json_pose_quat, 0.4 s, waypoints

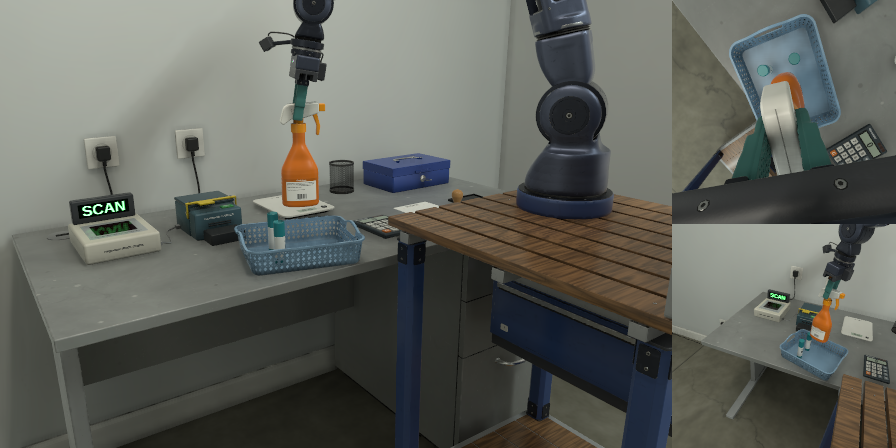R 466 406 323, 7 17 -98, 92 -39 0, 24. Camera -647 1028 464, 80 -52 -29, -54 -84 -1
{"arm": {"position": [0.466, 0.406, 0.323], "rotation": [0.051, -0.830, -0.551, -0.074], "gripper": 0.024}}

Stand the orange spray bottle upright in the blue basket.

{"arm": {"position": [0.456, 0.373, 0.307], "rotation": [0.049, -0.830, -0.551, -0.073], "gripper": 0.001}}
